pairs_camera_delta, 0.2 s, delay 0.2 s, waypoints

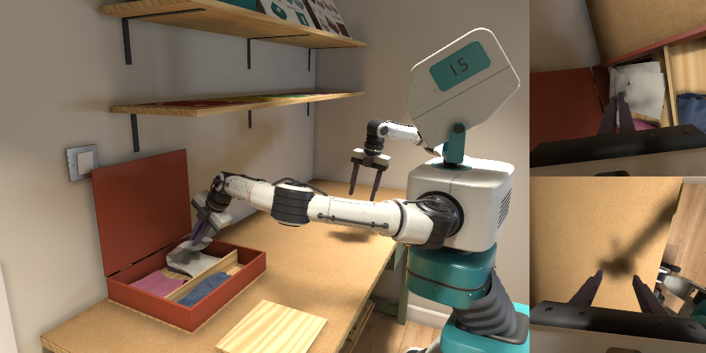R 368 69 1443, -14 93 33, 85 28 -44, 70. L -223 203 1209, -46 71 53, 67 67 -32, 6. Base. Camera 596, -1 -97 -25

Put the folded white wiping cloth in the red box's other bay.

R: position x=+1 y=+0 z=-1 rotation rx=+0.1 ry=+0.1 rz=-0.2 | L: position x=+15 y=+17 z=-6 rotation rx=-0.1 ry=+0.7 rz=-0.5 grip=-2 | base forward=+0 left=+0 turn_left=+0.0
